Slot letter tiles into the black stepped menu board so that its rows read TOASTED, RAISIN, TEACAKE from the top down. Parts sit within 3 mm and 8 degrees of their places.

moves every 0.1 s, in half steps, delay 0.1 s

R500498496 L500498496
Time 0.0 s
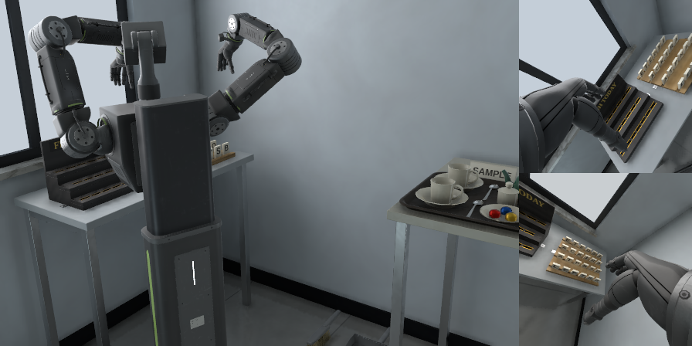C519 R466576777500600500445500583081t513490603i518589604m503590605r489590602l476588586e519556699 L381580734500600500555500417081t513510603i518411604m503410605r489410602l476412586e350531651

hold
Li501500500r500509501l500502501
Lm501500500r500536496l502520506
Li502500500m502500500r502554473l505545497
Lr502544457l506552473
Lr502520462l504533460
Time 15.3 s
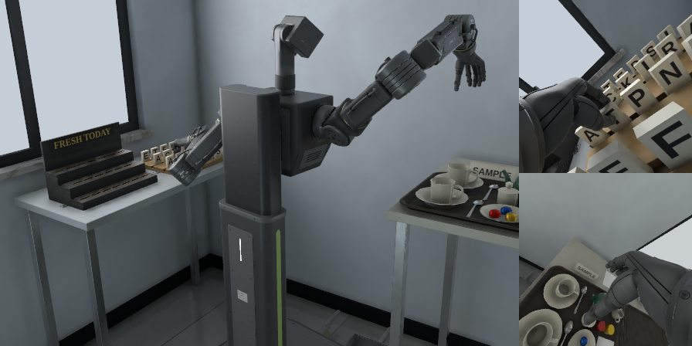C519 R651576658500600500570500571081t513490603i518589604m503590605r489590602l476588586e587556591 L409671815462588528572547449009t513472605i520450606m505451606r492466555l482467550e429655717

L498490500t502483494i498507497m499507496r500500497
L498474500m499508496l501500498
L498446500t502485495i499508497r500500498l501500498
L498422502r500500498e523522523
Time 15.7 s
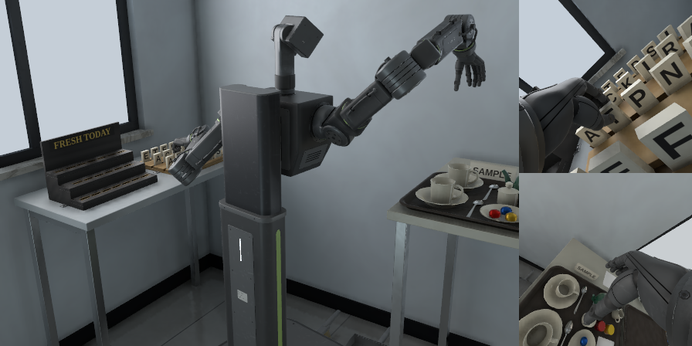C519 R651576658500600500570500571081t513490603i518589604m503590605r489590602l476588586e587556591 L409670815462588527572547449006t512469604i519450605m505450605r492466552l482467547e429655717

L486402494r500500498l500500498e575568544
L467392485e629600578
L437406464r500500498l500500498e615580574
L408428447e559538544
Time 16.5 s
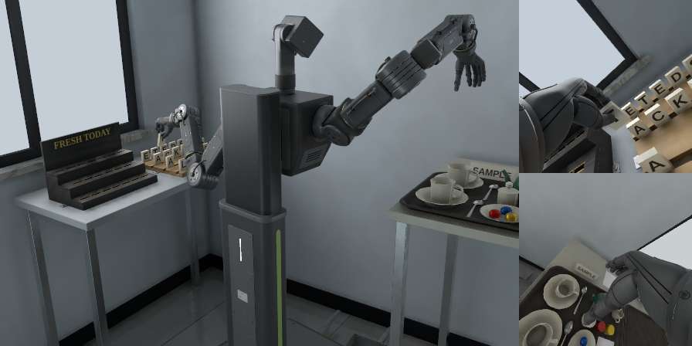C519 R651576659500600500570500571081t513490603i518589604m503590605r489590602l476588586e587556591 L392645806462589527572547448006t513470604i520451605m505451605r492466549l482466544e443666727

L383470420498500504500
L389476412496498504500
L395484401496498504500
L398492395494496504500
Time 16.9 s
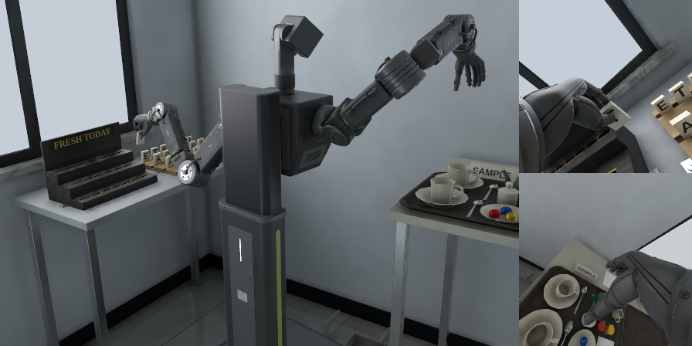C519 R651576658500600500570500571081t513490603i518589604m503590605r489590602l476588586e587556591 L373640794462588527571547448006t513470604i520451605m505451605r492465548l482466543e436661722

L404496391494498506500
L406498389494496506500
L408500389494498506500
L408500387494496506500
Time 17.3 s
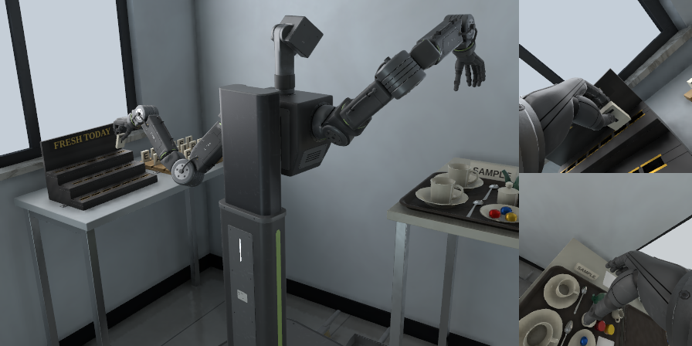C519 R651576658500600500570500571081t513490603i518589604m503590605r489590602l476588586e587556591 L357639777460588524571547447006t513470604i520451605m505451605r492465548l482466543e432657712

L408500387494498506500
L408500387494498506500
L408500389494498504500
L410502389
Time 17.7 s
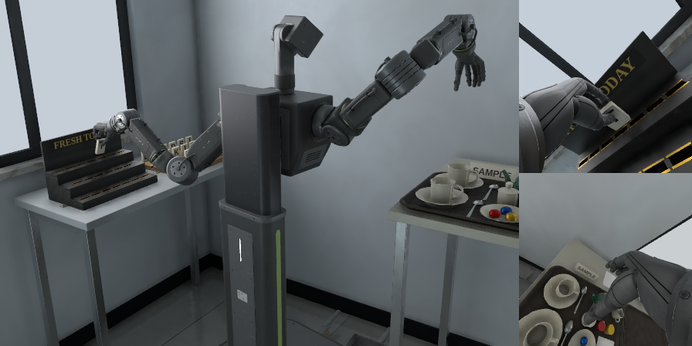C519 R651576658500600500570500571081t513490603i518589604m503590605r489590602l476588586e587556591 L344640762457588521570547446006t513470604i520451605m505451605r492465548l482466543e429651703

L410504389
L412508389498498502500
L419512399m500506498r499499499l500499499
L429516412
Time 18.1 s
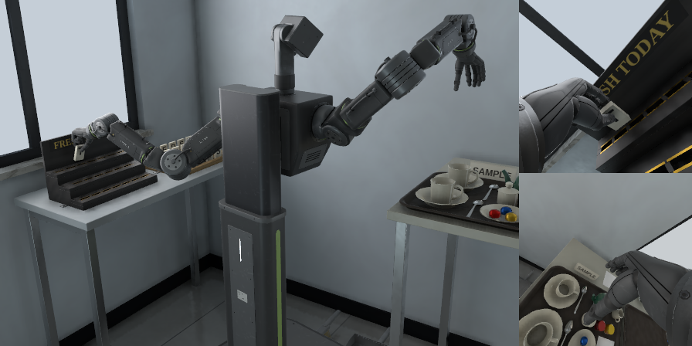C519 R651576658500600500570500571081t513490603i518589604m503590605r489590602l476588586e587556591 L327640742456588519570546445006t513470604i520451605m505451605r492465548l482466543e425643697

L446516434
L462514453
L479510473
hold
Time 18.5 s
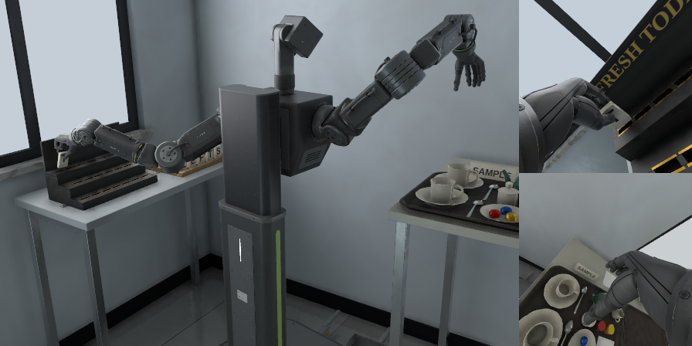C519 R651576658500600500570500571081t513490603i518589604m503590605r489590602l476588586e587556591 L317643729456588519570547446006t513469604i520451605m505451605r491465547l482465542e421636695

hold
hold
hold
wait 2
L502498504
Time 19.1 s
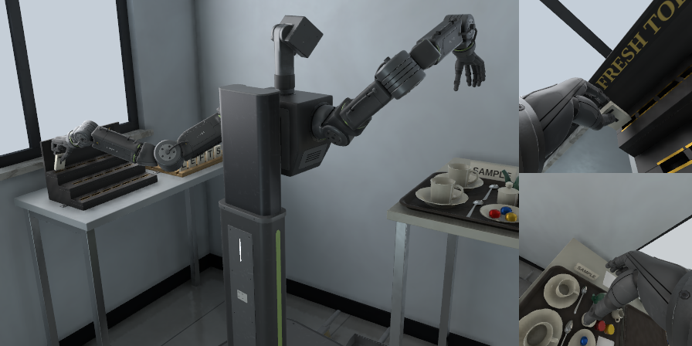C519 R651576658500600500570500571081t513490603i518589604m503590605r489590602l476588586e587556591 L316643727455588518570547446006t513469604i520451605m505451605r491465547l482465542e420635695

hold
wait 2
L494500508498502502500
L490502512
L492504514498504502500
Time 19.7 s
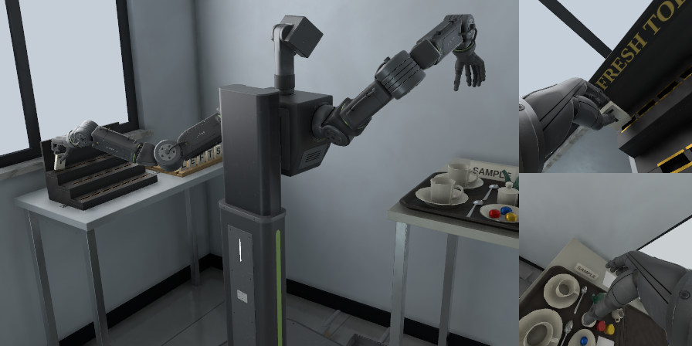C519 R651576658500600500570500571081t513490603i518589604m503590605r489590602l476588586e587556591 L315643728455588518569547445006t513469604i520451605m505451605r491465547l482465542e420635695

L500506510
L506508504
L510510502
L510510502
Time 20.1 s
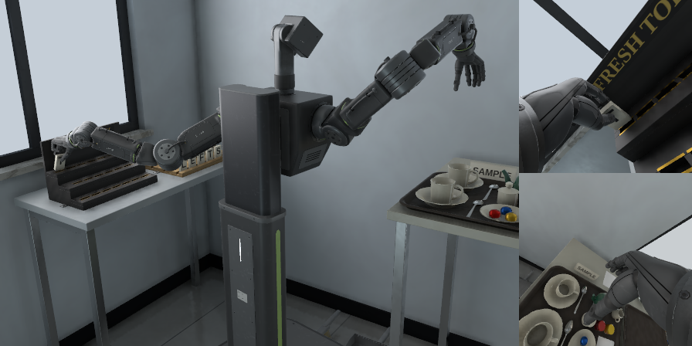C519 R651576658500600500570500571081t513490603i518589604m503590605r489590602l476588586e587556591 L315645729455587518568547444006t513469604i520451605m505451605r491465547l482465542e420635696

L510512502
L500512502504502494500
L488514502508502490500
L480514503512504486500
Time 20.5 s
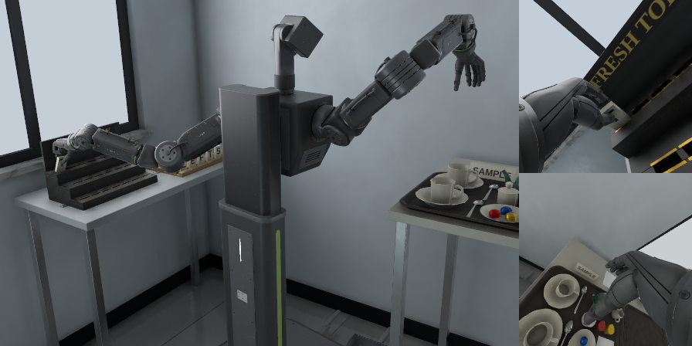C519 R651576658500600500570500571081t513490603i518589604m503590605r489590602l476588586e587556591 L316647729456588519569546444006t513469604i520451605m505451605r491465547l482465542e421637696

L478512503511504484500
L484510505
hold
L496502504502500498500
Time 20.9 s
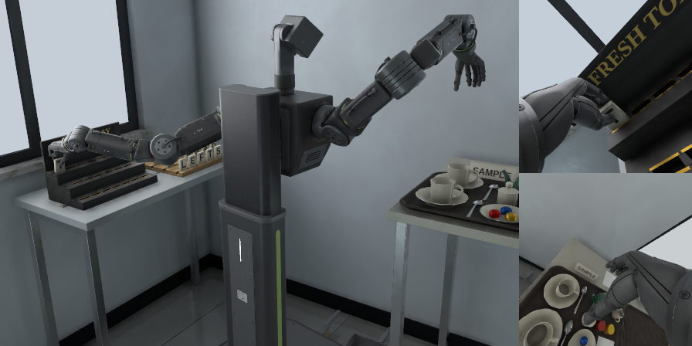C519 R651576658500600500570500571081t513490603i518589604m503590605r489590602l476588586e587556591 L313649730464590525571544445006t512469604i520451605m505451606r491465547l482465542e417631700

hold
Lm500508496r500499500
hold
Lt501488496i499506498m500506497
L500500502t500496499i500502499m500502499r500501500
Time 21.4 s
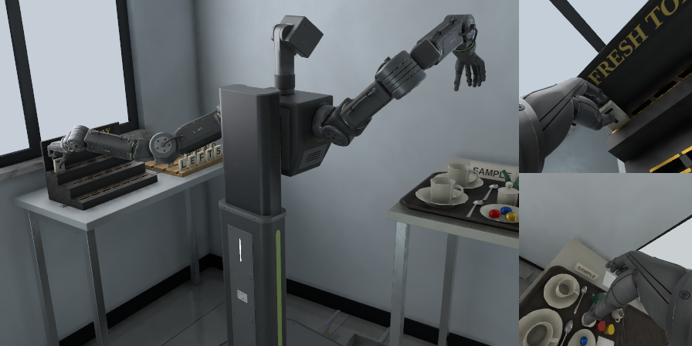C519 R651576658500600500570500571081t513490603i518589604m503590605r489590602l476588586e587556591 L313649730464590525572544446006t512469604i520450605m505451606r491464547l482465542e416630700

Lt500501500i500499500m500499500
Lt500501500i500499500
Lt500502500i500498500m499498500
L502498502t500502500i500498500m499498500
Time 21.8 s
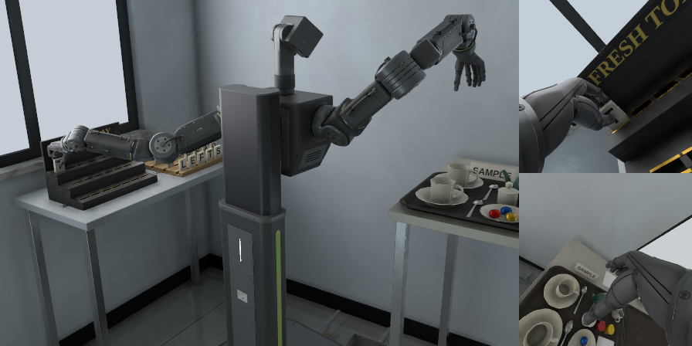C519 R651576658500600500570500571081t513490603i518589604m503590605r489590602l476588586e587556591 L312649730464590525572544446009t512471604i520449605m505449606r491465547l482465542e416630700

L502494504t500506500i500495500m500494500r500500501l500500501
L506486508m500496499r500501503l500501503
L513474516i500498500m501497499r500501506l501503504
L527462537l500501503
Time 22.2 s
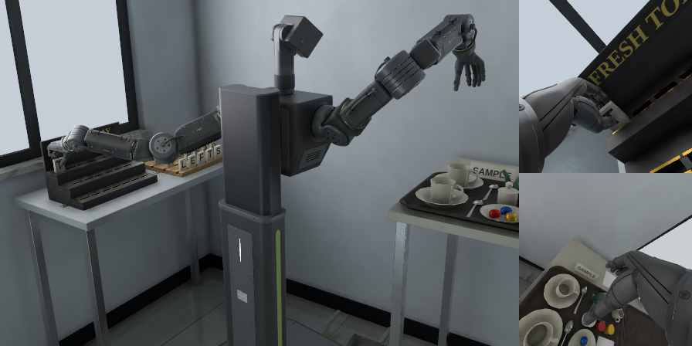C519 R651576658500600500570500571081t513490603i518589604m503590605r489590602l476588586e587556591 L313648730464590525572544446019t512475604i520444605m505444606r491465548l481465543e416630700

L544456559e516532493
L563464586r500500502l500500501
L578480605r500500502l501500501
L588496615
